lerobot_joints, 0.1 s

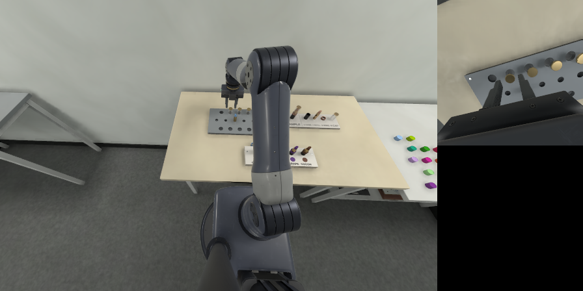R joints -11 52 62 0 66 12, 612 109 71, 0 0 -100, -1 -100 0, 37. Torso joints 505. Base. Camera 8 156 664, 50 2 -87, 4 -100 0
{"j1.pos": -11.1, "j2.pos": 51.6, "j3.pos": 62.4, "j4.pos": 0.0, "j5.pos": 65.9, "j6.pos": 11.5, "grip.pos": 33, "t1.pos": 505.1, "forward.pos": 0.0, "left.pos": 0.0, "turn_left.pos": 0.0}

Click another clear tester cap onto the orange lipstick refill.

{"j1.pos": -11.1, "j2.pos": 52.0, "j3.pos": 62.6, "j4.pos": 0.0, "j5.pos": 65.4, "j6.pos": 11.5, "grip.pos": 33, "t1.pos": 505.1, "forward.pos": 0.0, "left.pos": -0.2, "turn_left.pos": 0.0}
